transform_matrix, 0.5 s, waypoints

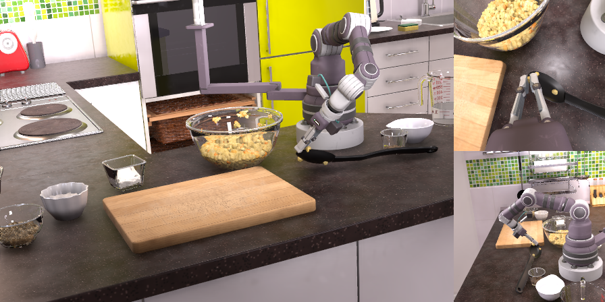R 253 3 65, -25 -62 -74, -93 37 0, 4. Camera 1561 387 480, -88 -38 -29, -38 92 -7
matrix: -0.278 -0.927 -0.252 0.253 -0.689 0.375 -0.620 0.003 0.669 0.002 -0.743 0.065; gripper: 0.004

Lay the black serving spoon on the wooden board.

matrix: -0.301 -0.913 -0.274 0.239 -0.679 0.407 -0.611 0.005 0.670 0.002 -0.743 0.048; gripper: 0.003
